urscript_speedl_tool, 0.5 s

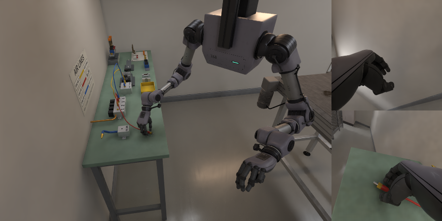R -145 889 948, 15 98 -12, -44 -4 -89, 31, tips 15 23 124, 23 70 125, 5 69 125, -11 40 66, -27 38 59. L 251 632 384, -39 69 -61, 74 62 23, 30, tips 15 -24 124, 22 -69 125, 5 -69 125, -11 -40 66, -27 -38 60. Base. Camera 904, -2 60 80, 100 4 0

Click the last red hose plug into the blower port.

speedl(in_tool([0.000, 0.000, 0.000, -0.01, 0.00, 0.00]), a=5) # right
rq_move(255) # right
set_thumb([0.004, 0.041, -0.011]) # right
set_index([-0.002, -0.021, -0.006]) # right
set_middle([0.000, -0.025, -0.007]) # right
set_ring([0.000, 0.000, -0.010]) # right
set_little([0.001, 0.000, -0.006]) # right
speedl(in_tool([0.000, 0.000, 0.000, 0.00, 0.00, 0.00]), a=5) # left
rq_move(176) # left
set_thumb([0.000, 0.000, 0.000]) # left
set_index([0.000, 0.000, 0.000]) # left
set_middle([0.000, 0.000, 0.000]) # left
set_ring([0.000, 0.000, 0.000]) # left
set_little([0.000, 0.000, 0.000]) # left
set_base([0.000, 0.000, 0.000])
